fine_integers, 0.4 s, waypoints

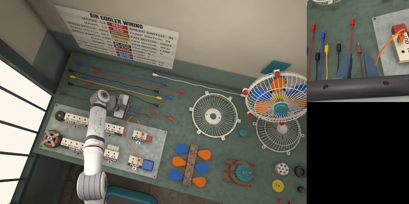R 702 21 92, 7 -73 -68, -99 5 -16, 22. Base. Camera 455 -116 1255, 26 6 -96, 24 -97 0
70226,2129,9151,16628,-18835,8969,2211,0,0,0

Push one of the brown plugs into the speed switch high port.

71076,1371,4033,16067,-16245,8901,2211,0,-6,6
